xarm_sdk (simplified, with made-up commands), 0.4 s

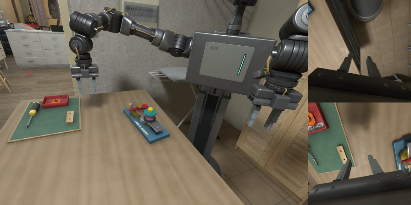R 476 -565 145, 0 0 -100, -74 68 0, 50. L 472 140 206, 0 0 -100, -24 97 0, 42. Base. Camera 970 -24 462, -82 -32 -47, -40 91 8
right.set_servo_cartesian([475.5, -565.1, 145.4, -180.0, -0.1, -132.7])
right.set_gripper_position(385)
left.set_servo_cartesian([471.7, 140.2, 205.8, -179.9, -0.1, -165.9])
left.set_gripper_position(324)
base.move(0.0, 0.0, 0.0)

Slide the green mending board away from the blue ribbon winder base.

finish()
